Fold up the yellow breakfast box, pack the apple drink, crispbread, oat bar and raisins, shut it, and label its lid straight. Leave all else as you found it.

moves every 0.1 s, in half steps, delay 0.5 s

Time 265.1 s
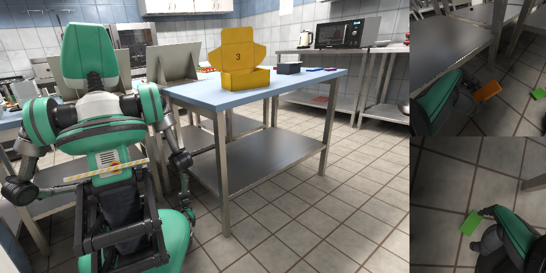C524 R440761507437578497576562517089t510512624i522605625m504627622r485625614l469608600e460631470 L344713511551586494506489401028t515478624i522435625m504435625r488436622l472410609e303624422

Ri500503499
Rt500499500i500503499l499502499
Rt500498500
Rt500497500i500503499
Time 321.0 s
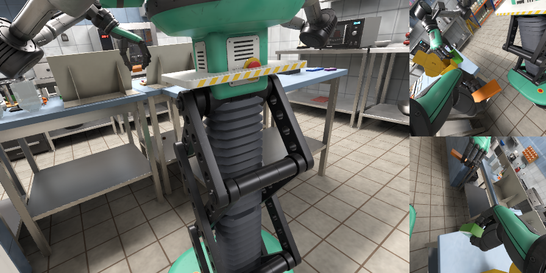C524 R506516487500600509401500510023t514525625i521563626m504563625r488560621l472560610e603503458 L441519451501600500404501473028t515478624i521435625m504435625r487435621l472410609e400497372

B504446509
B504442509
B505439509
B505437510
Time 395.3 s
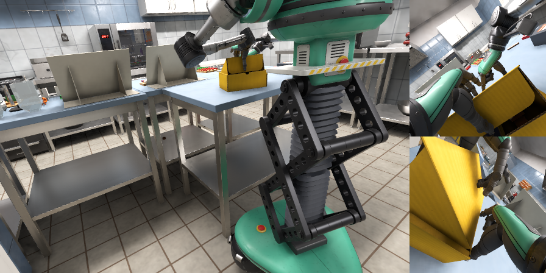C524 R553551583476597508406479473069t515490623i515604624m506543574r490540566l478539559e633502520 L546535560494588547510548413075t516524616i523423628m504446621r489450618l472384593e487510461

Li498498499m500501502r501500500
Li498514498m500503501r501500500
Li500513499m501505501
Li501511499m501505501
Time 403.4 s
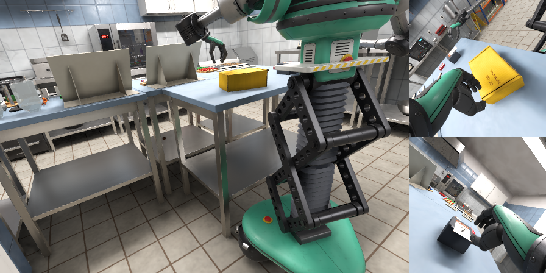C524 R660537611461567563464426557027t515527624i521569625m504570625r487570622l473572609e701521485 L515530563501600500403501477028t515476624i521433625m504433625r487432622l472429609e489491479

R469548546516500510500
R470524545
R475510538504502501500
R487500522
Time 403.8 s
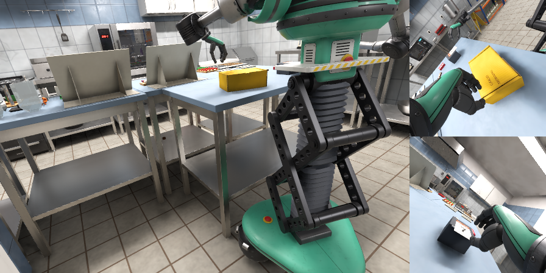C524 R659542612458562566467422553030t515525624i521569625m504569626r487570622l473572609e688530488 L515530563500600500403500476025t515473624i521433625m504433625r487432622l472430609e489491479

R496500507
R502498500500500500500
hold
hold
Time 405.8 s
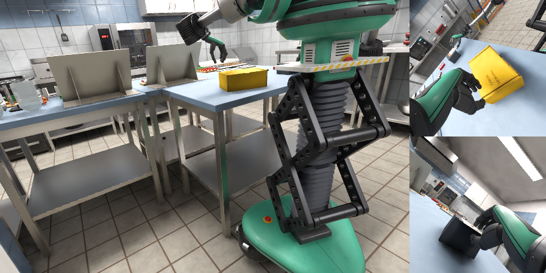C524 R652550624455553572472415545018t515530624i521563626m504563626r487564622l472566609e674531499 L515530563500600500403500476026t515473624i521433625m504433625r487432622l472430609e489491479

Rt500504500i500500499m500500499r500495500l500495500
R500498500t500505500r500495500l500496500
R500486500t500505500
R500470498t500505500r500500499
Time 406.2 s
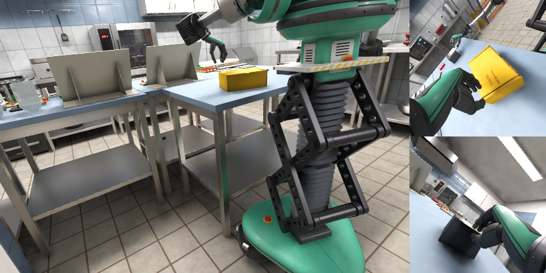C524 R652550624455553572472415545007t515534624i521556626m504556626r487557622l472559609e674531499 L515530563500600500403500476026t515473624i521433625m504433625r487432622l472430609e489491479

R500444498t500504499i500498500m500499500r500498499e532496486
R501422494t501507497i500495499m500497499e544490485
R504410493t501511494i500493497m500496498r501499500e550486486
R502410492t501511495r501498500e547480492
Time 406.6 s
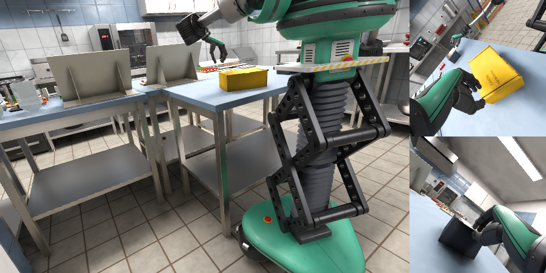C524 R652550624455553572472415545003t515539625i521557625m504557625r487553622l472554609e674531499 L515530563500600500403500476026t515473624i521433625m504433625r487432622l472430609e489491479

R501414494t501511496i499494498m501496499l500499500e548476494
R501422496
R501454496
Rm500496498r500499499
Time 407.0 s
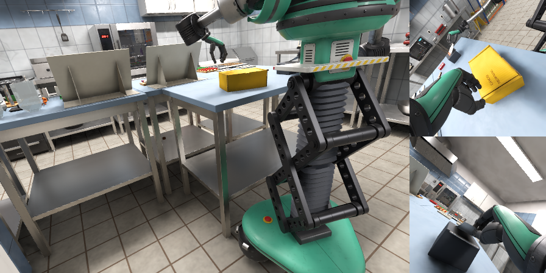C524 R653536623455553572472415545000t515543623i521554625m504555625r487551621l472553609e682529496 L515530563500600500403500476026t515473624i521433625m504433625r487432622l472430609e489491479

hold
hold
R460496467500504500500 L508504502
R419494429500510500500e553490444 L514508503
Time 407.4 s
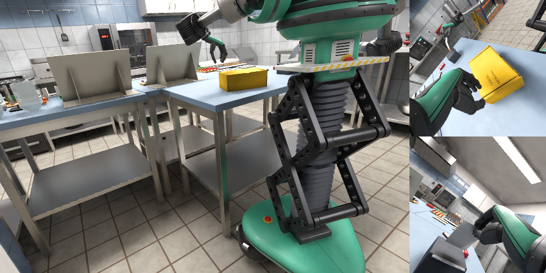C524 R653522622455553572472415545000t515544623i520554625m505555625r488549621l472553609e690525496 L515530563500600500403500476026t515473624i521433625m504433625r487432622l472430609e489491479

R388488404502512500500 L512508503
R387488401502512500500e606400491
R390492402502512502500e577406515
R400500406498514502500e531450517
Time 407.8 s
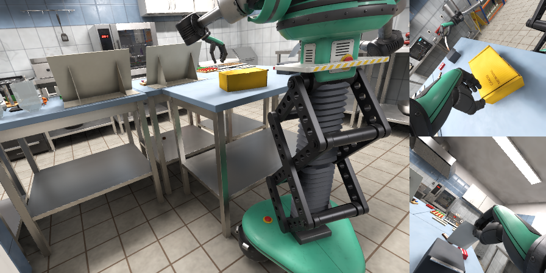C524 R651522621456553572472415545000t515544623i520555625m504554625r488549620l472552609e691525494 L516531563500600500403500476026t515473624i521433625m504433625r487432622l472430609e489491479

R397498408498514500500e492504510
R397494408500514500500
R396494405500514500500
R398492406500514500500
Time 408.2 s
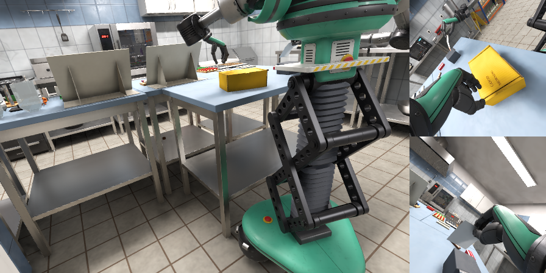C524 R630520602462552577477415547000t515544623i520555625m504554625r488549620l472552609e708510489 L517532563500600500403500476026t515473624i521433625m504433625r487432622l472430609e489492480

R397494410500512500500
R394496413500512500500
R389498420500512500500
R382502429500510500500
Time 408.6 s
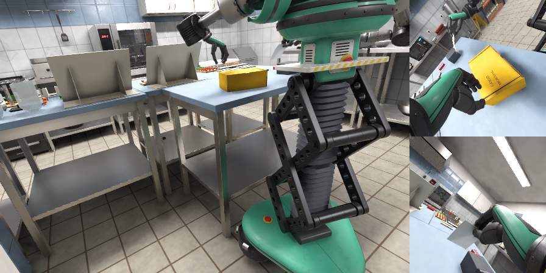C524 R609519583470553580482415550000t515544623i520555625m504554625r488549620l472552609e703516491 L517532564500600500403500476026t515473624i521433625m504433625r487432622l472430609e489492480

R375510446500506500500
R369516461500504500500
R366520475
R375520483 L502500500
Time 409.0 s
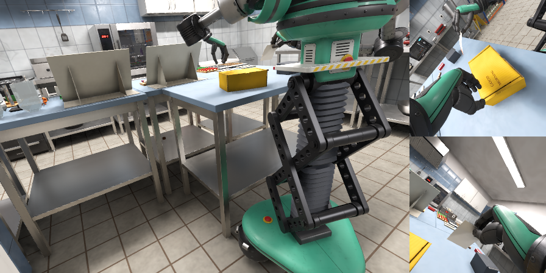C524 R588518566477553582486415551000t515544623i520555625m504554625r488549620l472552609e684531491 L517532564500600500403500476026t515473624i521433625m504433625r487432622l472430609e489492480

R418512490
R466504497
Rt501509496i500493497r500501500
hold
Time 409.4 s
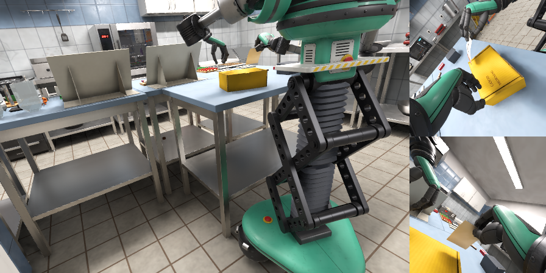C524 R562520557481553583487415551000t515544623i520555625m504554625r488549620l472552609e657539490 L517532564500600500403500476026t515473624i521433625m504433625r487432622l472430609e489492480

R504500501
hold
hold
R500502502
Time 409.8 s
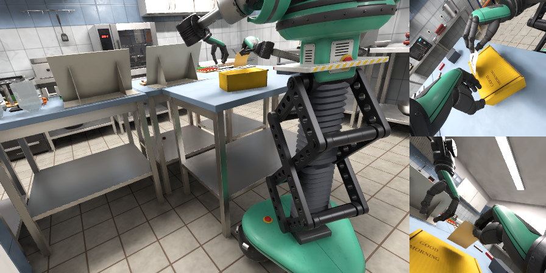C524 R551522555481553583487415551000t515543623i520554625m504554625r488549620l472552609e647539490 L517532564500600500403500476026t515473624i521433625m504433625r487432622l472430609e489492480

hold
hold
hold
R511508498499500504500
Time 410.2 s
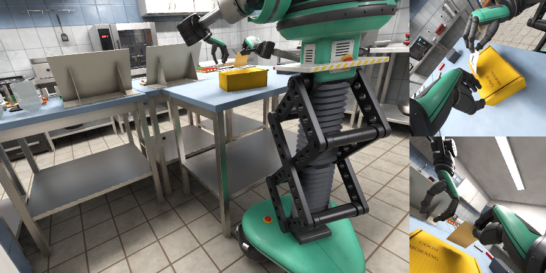C524 R552522556480553583487415551000t515543623i521554625m504554625r488549620l472552609e647539490 L517532564500600500403500476026t515473624i521433625m504433625r487432622l472430609e490492480

R519518498498500508500 L506500501
R516530501 L539506509
R507536504 L578514517e520506521
R504546493508500502500 L602520522
R505552477516500503500 L603520525
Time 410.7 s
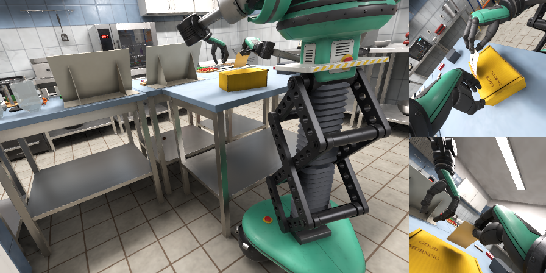C524 R552522556480553583487415551000t515543623i521554625m504554625r488549620l472552609e648539490 L517532564500600500403500476026t515473624i521433625m504433625r487432622l472430609e490492480

R507560467517500506500 L602520522
R507554469517500506500e513502495 L596520521
R506536481512500503500 L563530514
L525538506
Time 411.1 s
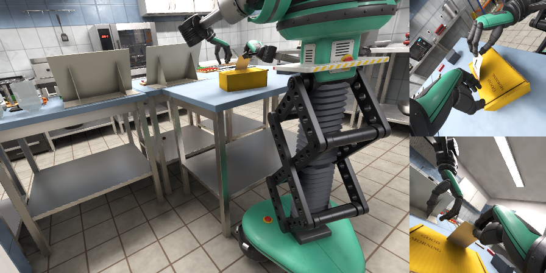C524 R554528556478552582490415552000t515543623i521554625m504554625r488549620l472552609e651539488 L527534566500600500403500477026t515473624i521433625m504433625r487432622l472430609e493493483

L500536500
L498524500
Rt500509497i500494498m500496498r500501500
L500510500
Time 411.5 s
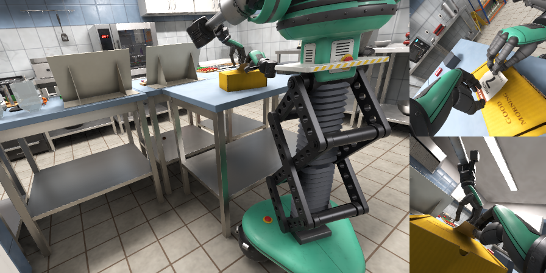C524 R555539550477541588493409541000t515543623i521554625m504554625r488549620l472552609e654540487 L547538570500600500403500477026t515473624i521433625m504433625r487432622l472430609e501496489

hold
hold
hold
hold
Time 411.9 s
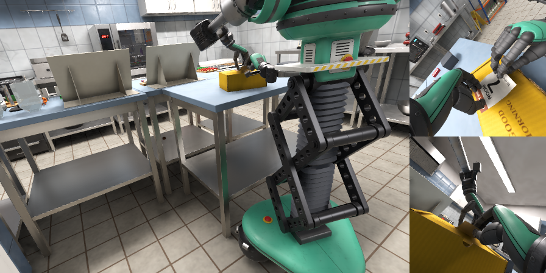C524 R556540550477541588493409540000t515543623i521554625m504554625r488549620l472552609e654540487 L548543571500600500403500476026t515473624i521433625m504433625r487432622l472430609e502498489

R498498502
hold
Lt500500501
R500500502
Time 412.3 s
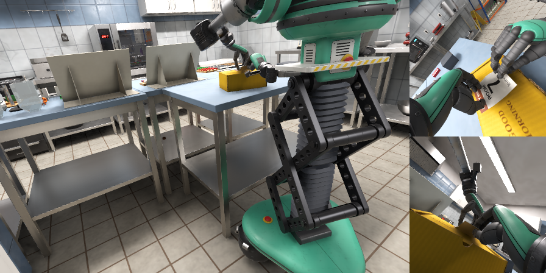C524 R556540550477541588493409540000t515543623i521554625m504554625r488550620l472552609e654540487 L548543571500600500403500476026t515474624i521433625m504433625r487432622l472430609e502498489

hold
hold
Rt500504499i500497499m500498499
Rt499500500i500499500m500499500
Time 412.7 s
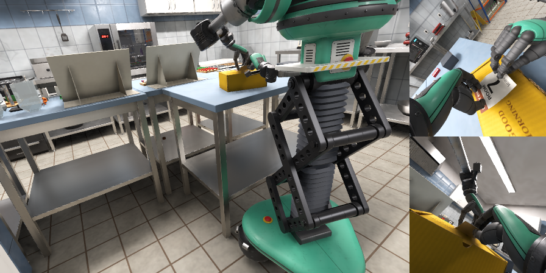C524 R556539550477541588493409540000t515543623i521554625m504554625r488550620l472552609e654540487 L548543571500600500403500476026t515474624i521433625m504433625r487432622l472430609e502498489

Rt500499500i500501500m500501500r500501500l500501500 Lt500501500
Rt500498500i500502500m500502500r500502500l500502500
Rt500498500i500503500m500503500r500503500l500503500
Rt500497500i500503500m500503500r500504500l500504500
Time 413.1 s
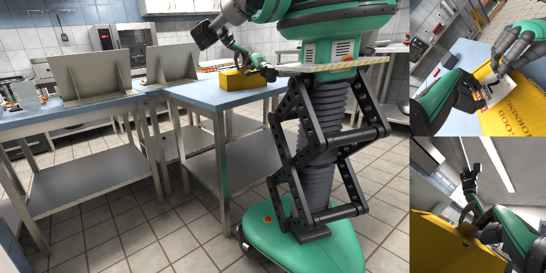C524 R556539550477541588493409540000t515543623i521554625m504554625r488550620l472552609e654540487 L548543571499600500403500476026t515473625i521433625m504433625r487432622l472430609e502498489

Rt500489500i500509500m500508500r500509500l500509500
Rt500486500m500508500r500509501l500512500
Rt501486500r500509501
Rt501490500 Lt499501500
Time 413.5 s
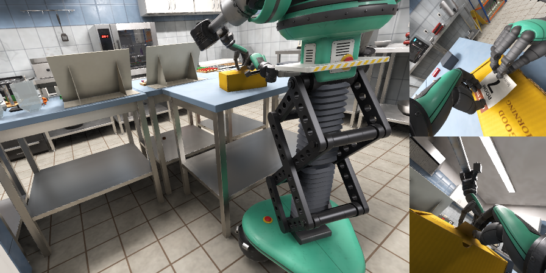C524 R555539550477541588493409540000t515541624i521556625m504556625r488552620l472554609e654540487 L548543571499600500403500476026t515473625i521433625m504433625r487432622l472430609e502498489

R499500504490500498500r499503500
R496498509475500494500t500495501
R497498514461500489500r500501500
R497496516457498489500t500498501
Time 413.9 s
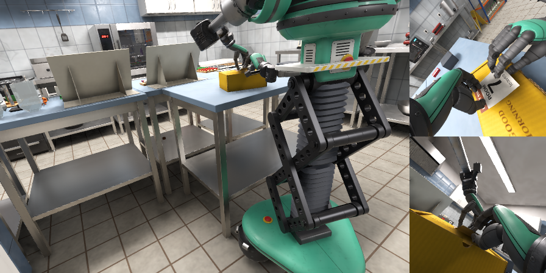C524 R556539550477541588493409540022t515528624i521564625m504565625r488562621l472566609e654540487 L548543571500600500403500476026t515474625i521433625m504433625r487432622l472430609e502498489

R496496518457498489500t501500501
R496498520457498491500t500501501
R497500512465498492500t500503500
R500500500479500495500t501504500
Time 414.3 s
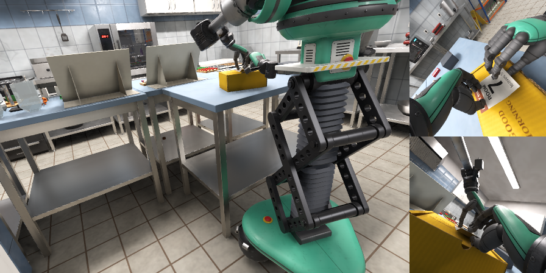C524 R555539551479554581490416553027t515523624i521565625m504565625r487565621l472567609e653540485 L548543571500600500403500476026t515474624i521433625m504433625r487432622l472430609e502498489

R503500486490500498500t501504500e500500500
R506498475t500503500 Lt500501500
R510494465502500500500
R511492459506500501500
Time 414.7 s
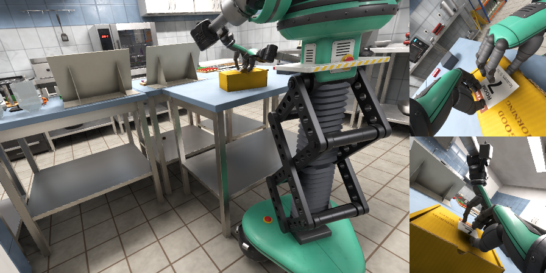C524 R555539553482576562484435574027t515524625i521565625m504565625r488566621l472567609e649541484 L548543571500600501403500476026t514474624i521433625m504433625r487432622l472430609e502498489

R532484458506500501500
R566472459
R597462476498502498500
R609456499495500497500 Lm501500500
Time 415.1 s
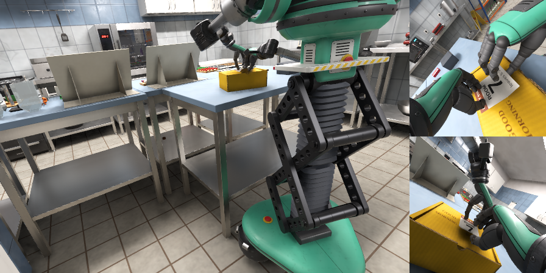C524 R556539548482578559483438577022t515528625i521565625m504565625r488566621l472567609e650541483 L548543571500600500403500476026t515474624i521433625m504433625r487432622l472430609e502498489

R607452524488500497500 L498496500
R604450541484500497500 L498472500t500500501
R599450551483500494500 L498460500
R599450552483500494500 L500470500t500499500m499500500
